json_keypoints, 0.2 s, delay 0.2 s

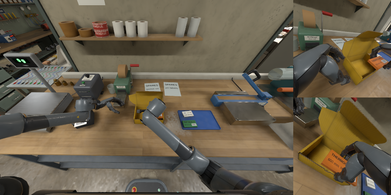R 524 -36 978, -1 -1 -100, 100 -3 -1, 53, tips 17 10 123, 26 79 124, 6 79 124, -15 79 121. L 559 186 992, -19 -77 -62, -97 24 -1, 58, tips 16 -9 124, 27 -84 125, 6 -84 124, -16 -84 121. Base. Head 0 46. Camera 130 0 1536, 70 0 -72, 0 -100 0
{"right": {"points": [524.4, -35.1, 1098.4, 487.5, -35.3, 978.6, 560.0, -37.5, 978.2], "thumb": [16.9, 10.3, 123.3], "index": [26.5, 79.2, 124.5], "middle": [5.6, 79.4, 124.0], "ring": [-15.5, 79.2, 121.1]}, "left": {"points": [581.1, 278.1, 1065.7, 521.0, 195.8, 991.4, 596.8, 176.8, 992.2], "thumb": [16.3, -9.2, 123.6], "index": [26.9, -83.5, 124.7], "middle": [5.6, -84.2, 124.1], "ring": [-15.9, -83.9, 120.9]}, "base": [0.0, 0.0, 0.000], "head": [0.001, 0.800]}

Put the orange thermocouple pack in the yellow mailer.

{"right": {"points": [557.9, -12.0, 1090.0, 528.4, -11.9, 970.1, 586.1, -13.3, 969.8], "thumb": [17.9, 26.9, 121.5], "index": [25.5, 69.6, 123.4], "middle": [5.6, 74.0, 123.0], "ring": [-15.5, 76.7, 120.9]}, "left": {"points": [581.5, 277.9, 1065.3, 521.4, 195.5, 991.1, 596.7, 176.6, 991.8], "thumb": [16.4, -9.3, 123.7], "index": [27.3, -83.5, 124.6], "middle": [5.6, -84.3, 124.1], "ring": [-15.8, -84.5, 120.7]}}
